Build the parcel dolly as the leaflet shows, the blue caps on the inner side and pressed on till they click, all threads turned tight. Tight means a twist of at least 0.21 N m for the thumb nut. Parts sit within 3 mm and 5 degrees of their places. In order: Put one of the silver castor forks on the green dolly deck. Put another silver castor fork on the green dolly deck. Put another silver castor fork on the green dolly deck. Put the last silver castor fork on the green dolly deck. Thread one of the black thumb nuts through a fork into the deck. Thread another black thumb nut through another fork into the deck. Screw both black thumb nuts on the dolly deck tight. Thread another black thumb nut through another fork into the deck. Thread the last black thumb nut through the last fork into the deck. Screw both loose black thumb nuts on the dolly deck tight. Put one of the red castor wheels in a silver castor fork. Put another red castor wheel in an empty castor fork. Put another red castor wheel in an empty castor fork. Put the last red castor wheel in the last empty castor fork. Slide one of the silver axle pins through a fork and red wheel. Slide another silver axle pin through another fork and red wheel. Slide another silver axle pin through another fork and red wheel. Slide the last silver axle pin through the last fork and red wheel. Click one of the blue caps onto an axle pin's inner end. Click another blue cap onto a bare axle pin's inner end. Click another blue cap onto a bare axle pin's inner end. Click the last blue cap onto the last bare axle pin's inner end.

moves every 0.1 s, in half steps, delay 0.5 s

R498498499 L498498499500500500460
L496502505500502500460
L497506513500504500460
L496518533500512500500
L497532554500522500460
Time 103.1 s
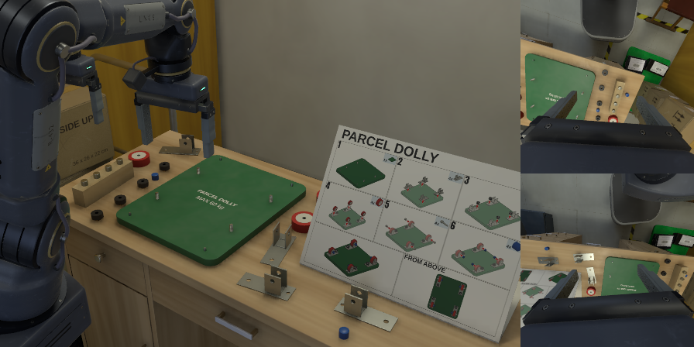C530 R463624484500600500410500543110e435550413 L402637546500600500410500543110e336552513

L495548573500532500473
L496562584501540498500
L497568587501544498500
L496572592501548498500
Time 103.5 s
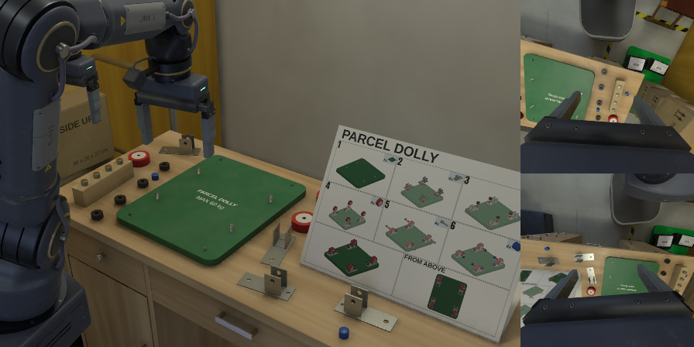C530 R463624484500600500410500543110e435549413 L402639549500600500411500546083e337553515

L496568592500546500500
L494568593500546500500
L494562587501542498500
L495556580501540498500
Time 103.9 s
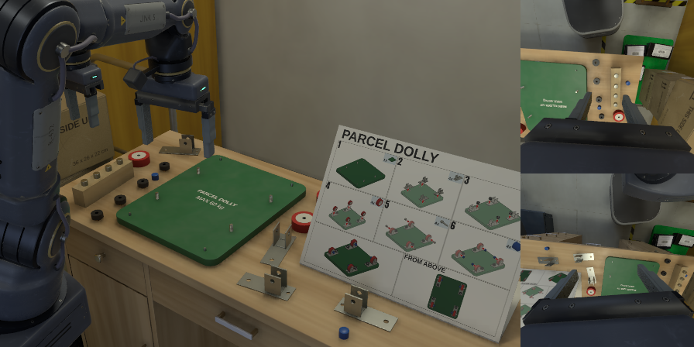C530 R463624484500600500410500543110e435550413 L402651566500600500427500568056e342561526

L495540560503530500500
L496526540503520500500
L498510519501510498500
hold
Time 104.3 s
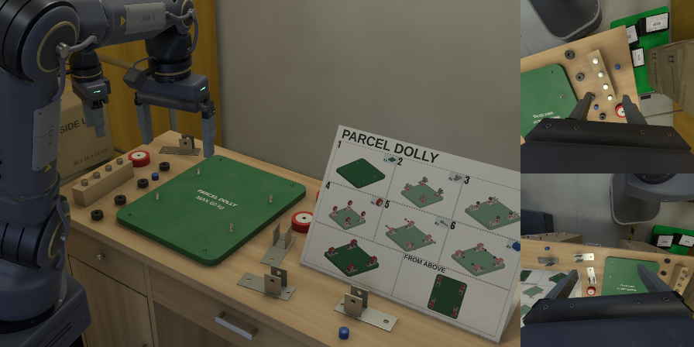C530 R463624484500600500410500543110e435550412 L401665585500600499453501588056e346575539

L499500502
hold
hold
hold
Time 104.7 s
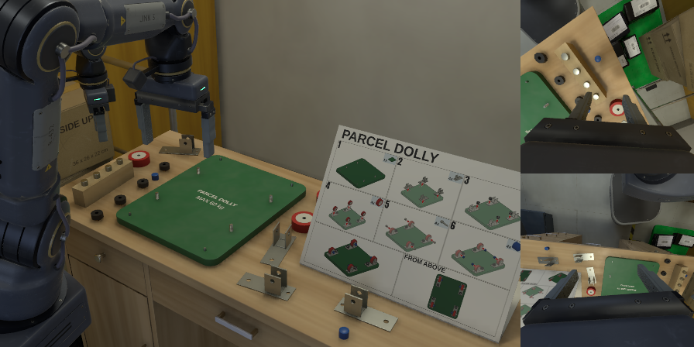C530 R463624484500600500410500543110e435550412 L400672595500600500467500595056e348583545

hold
L498496496
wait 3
B502500499
B511499490
B526497475
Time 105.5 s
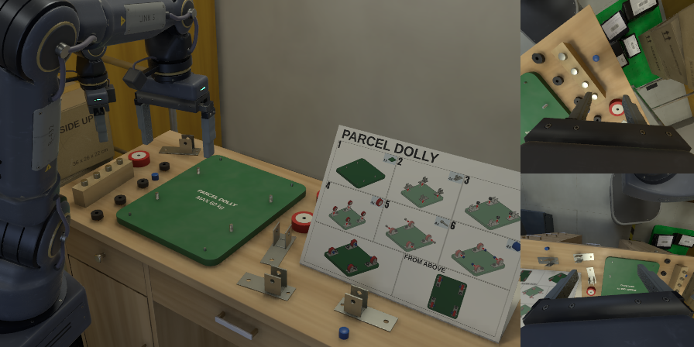C530 R463624484500600500410500543110e435550412 L400672595500600500467500595056e348583545

B541496460
B551494451
B551494451
L498496499 B546495456
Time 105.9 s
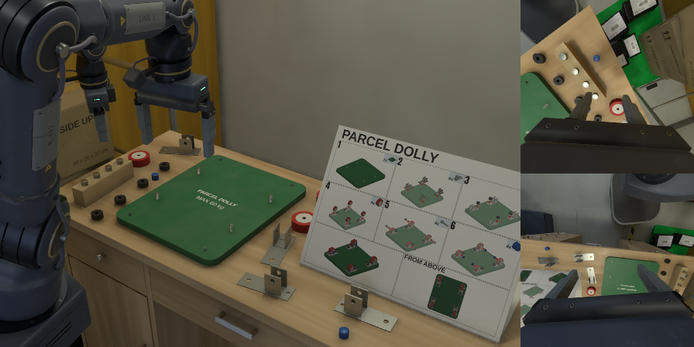C530 R464624484500600500410500544110e436550413 L402671595500600500468500595056e349583546

B532497468
R492496494 B516498484
hold
hold
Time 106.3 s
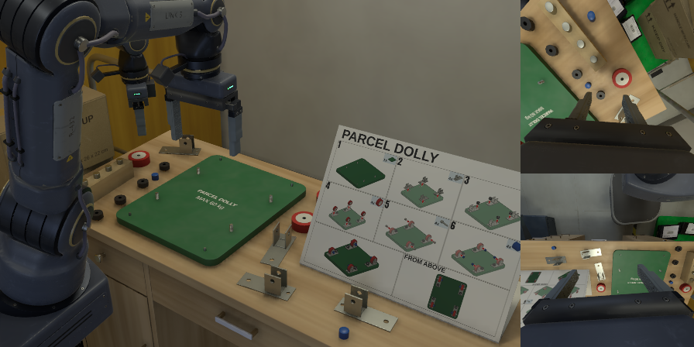C530 R479624487500600500416500555110e442549420 L432672605500600500481500598056e373583563

hold
hold
hold
hold
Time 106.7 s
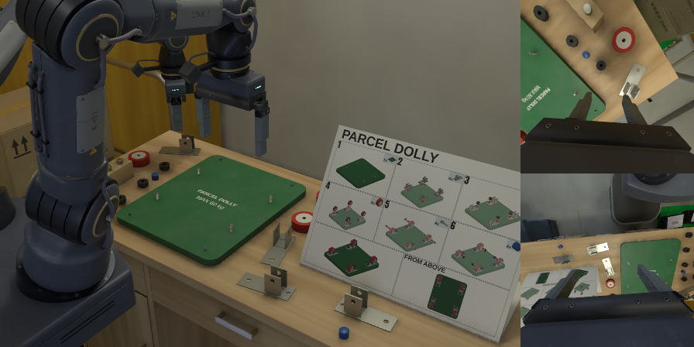C530 R486624487500600500420500560110e444550421 L446671608500600500486500599056e384582569

hold
L499504507500504500500
L501512521500510500500
L502528542500520500500
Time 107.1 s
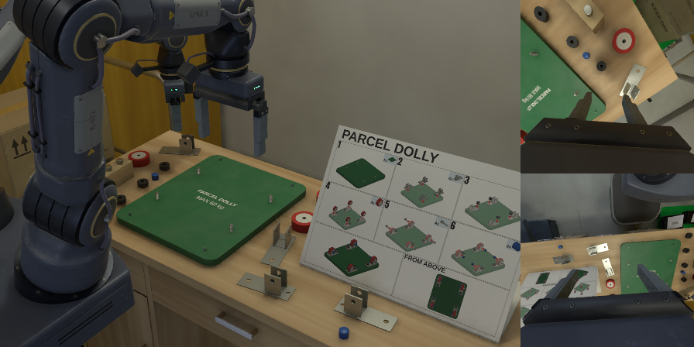C530 R486624487500600500420500560110e445550422 L446671608500600500486500599056e384583569

L505540561500528500500
L507550567500530500500
L508548560501528498500
L502538542501520498500
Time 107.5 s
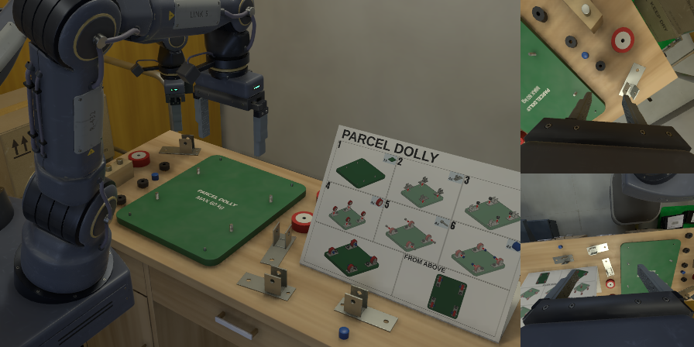C530 R486624487500600500420500560110e445550422 L446672610500600500489500599056e385585570

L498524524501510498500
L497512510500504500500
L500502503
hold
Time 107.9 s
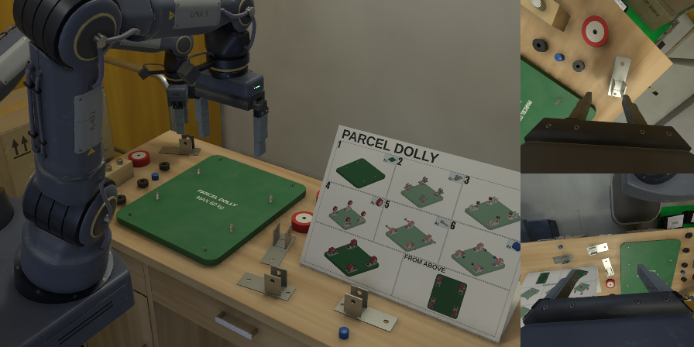C530 R486624487500600500420500560110e445550422 L448682623500600499510501600056e389601576

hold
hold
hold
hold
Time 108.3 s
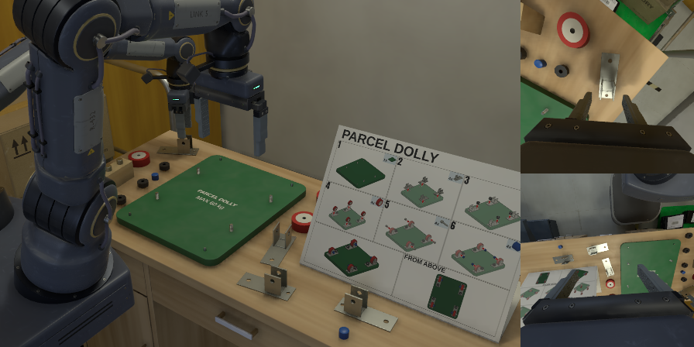C530 R486624487500600500420500560110e445550422 L448686626500600499514501599056e391606577

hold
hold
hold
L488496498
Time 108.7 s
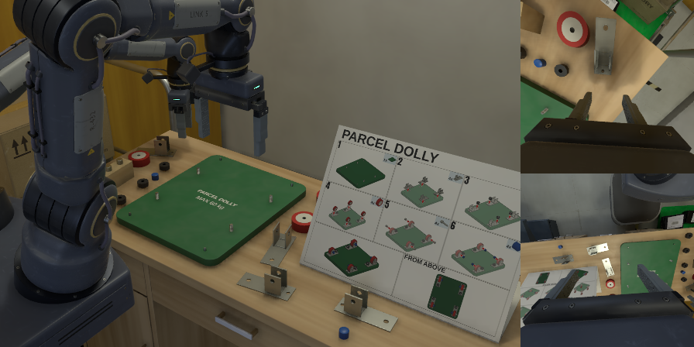C530 R486624487500600500420500560110e445550422 L448685626500600499514501599056e391606577

L477496497
L456494498
L437494495500502500500
L426498497
L428502494
L447502493500500500500
L467500494
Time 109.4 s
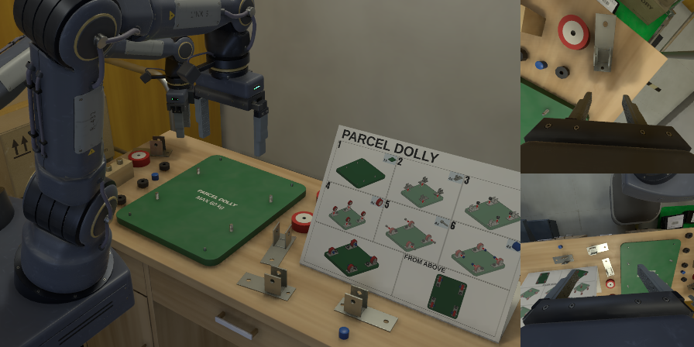C530 R486624487500600500420500560110e445550422 L445685626500600500515500599056e387602578

hold
hold
L498498499
hold
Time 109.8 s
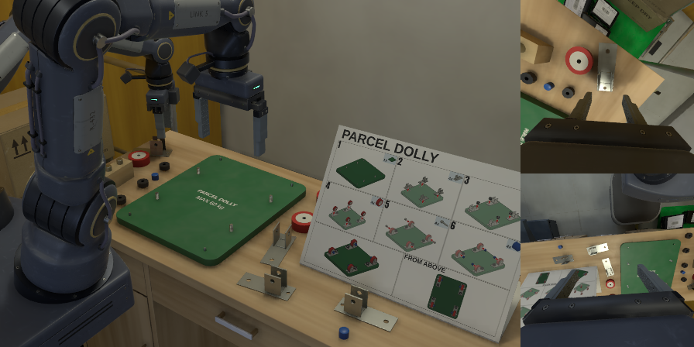C530 R486624487500600500420500560110e445550422 L431685625500600500515500599056e377592579

hold
hold
hold
hold
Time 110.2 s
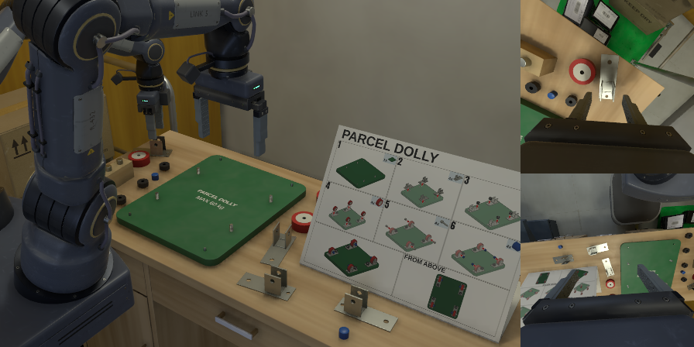C530 R486624487500600500420500560110e445550422 L429685625500600500515500599056e375591579

L498502499
L498508499
L498516499
L498522499
L498530499
L497532500501498498500
L497530500
L498526499
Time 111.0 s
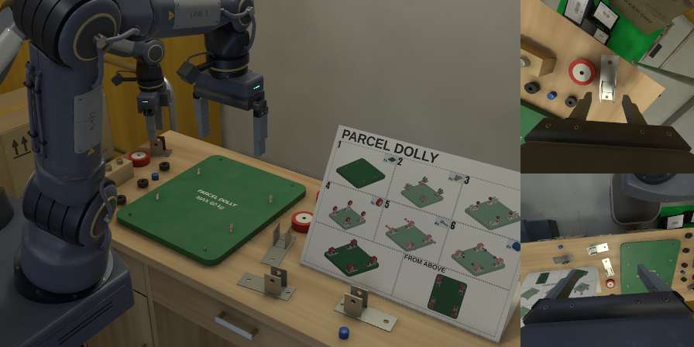C530 R486624487500600500420500560110e445550422 L429687625500600500515500599056e376592579

L498518499
L498510499
L498504499
hold
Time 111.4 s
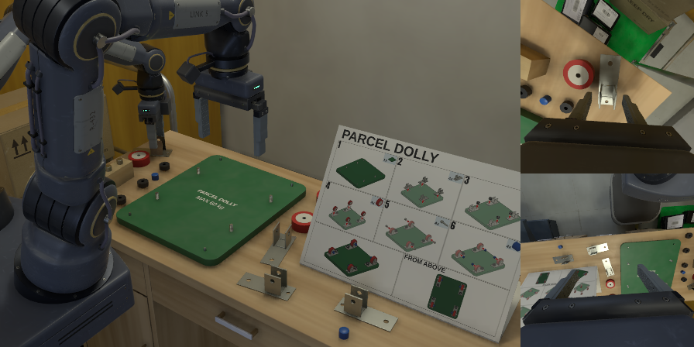C530 R486624487500600500420500560110e445550422 L428694625500600500515500599056e377595581

hold
L500498500500500500460
L500498500500500500460
L500498497500500500460
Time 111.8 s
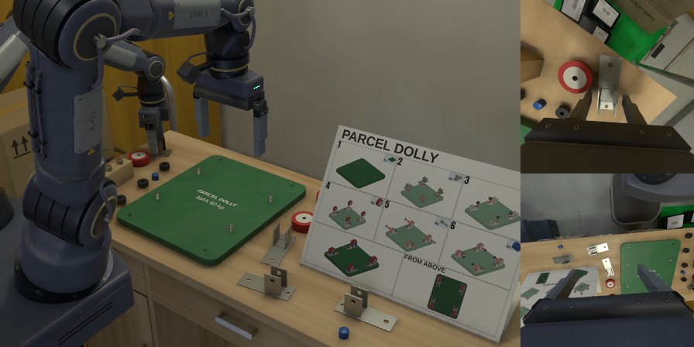C530 R486624487500600500420500560110e445550422 L428697625500600500515500599056e377597581

L498498499500500500460
L498498499500500500463
hold
hold
hold
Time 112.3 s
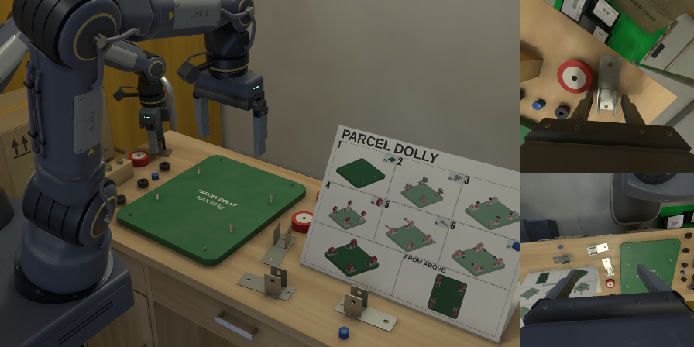C530 R486624487500600500420500560110e445550422 L429697625500600500514500599037e377597581

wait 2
L498490499
L500480497500498500500
L509460492500490500500
L525448482500480500500
L549444468500462500500
L571450450500444500500
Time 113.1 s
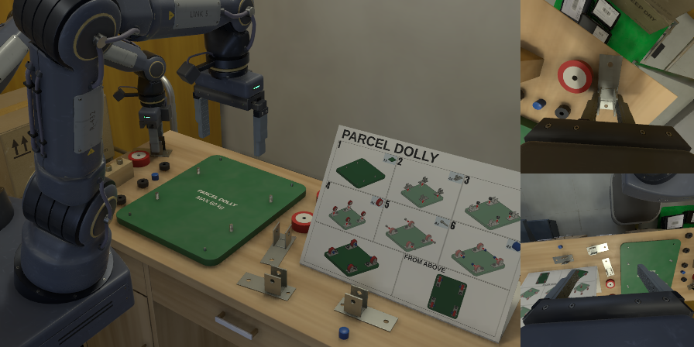C530 R486624487500600500420500560110e445550422 L428696625500600500514500599030e377597581

L590462439502430501500
L599472431500424500500
L606478429500420500500
L598482435500422500500
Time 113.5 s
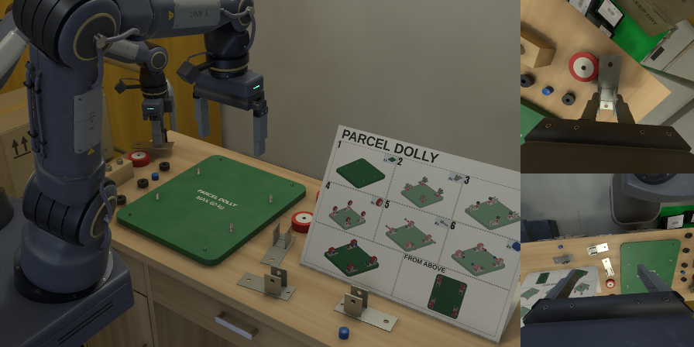C530 R486624487500600500420500560110e445550422 L434687621500600500499500600030e380592577

L584492444500434500500
L558504460500452500500
L534516476498472499500
L514522488501488498500
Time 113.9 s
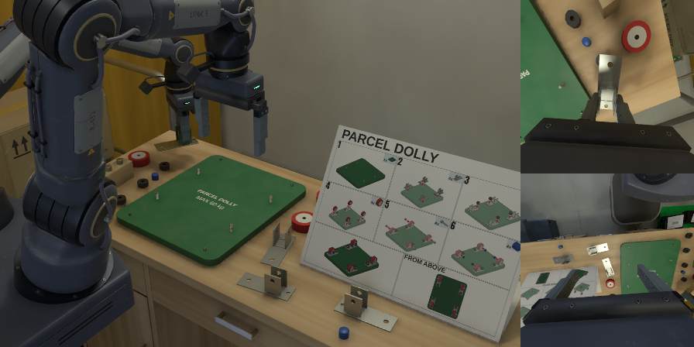C530 R486624487500600500420500560110e445550422 L454681608500600500449500586030e394591568

L503520497501496498500
L498512499
L497504500
hold
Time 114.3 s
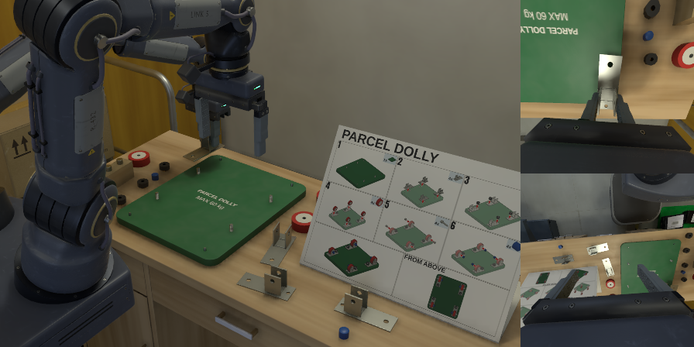C530 R486624487500600500420500560110e445550422 L468682599499600500422500562030e404597561

hold
hold
hold
hold
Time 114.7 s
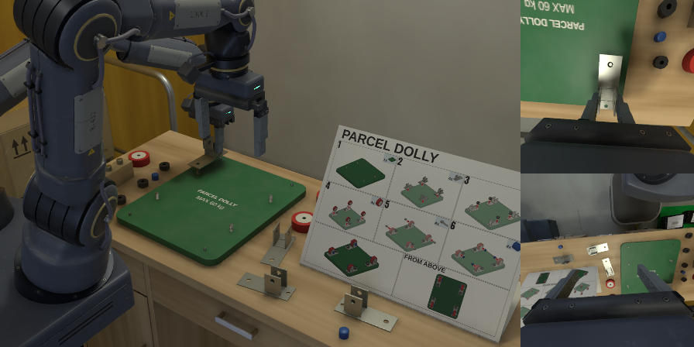C530 R486624487500600500420500560110e445550422 L468685599500600500421500561030e405599561

L497498500
hold
L497500500
L497500500
L497502500498498499500
L497504500
L497508500
L497510500
L497508500
L497506500
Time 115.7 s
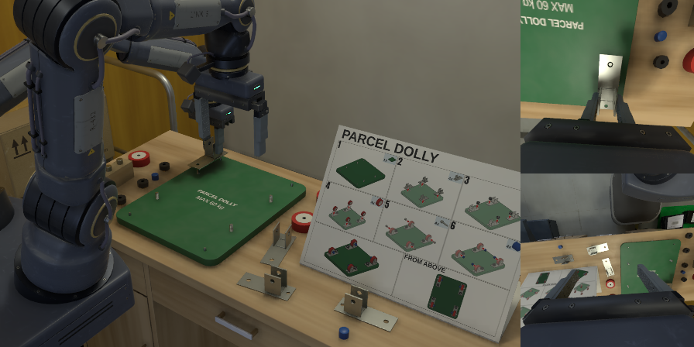C530 R486624487500600500420500560110e445550422 L468686599500600500421500561030e405599561

hold
hold
hold
L498498499
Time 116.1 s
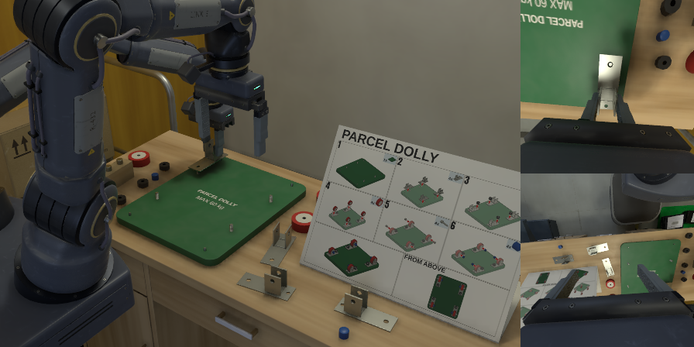C530 R486624487500600500420500560110e445550422 L468688599500600500420501560030e405600562

L498500499
L498504499
L498508499
L496510499
L497508500
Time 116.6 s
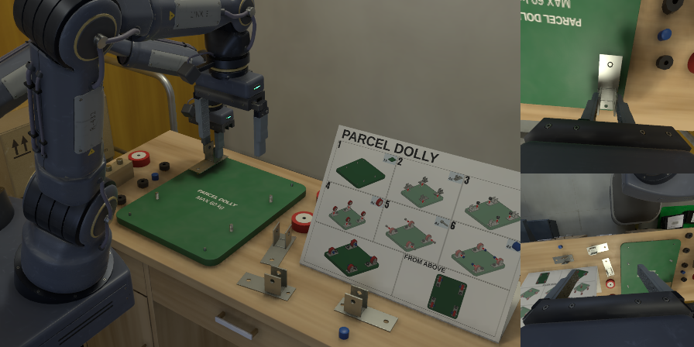C530 R486624487500600500420500560110e445550422 L468689599500600500420501560030e405601562

L497504500
L498502499
hold
hold
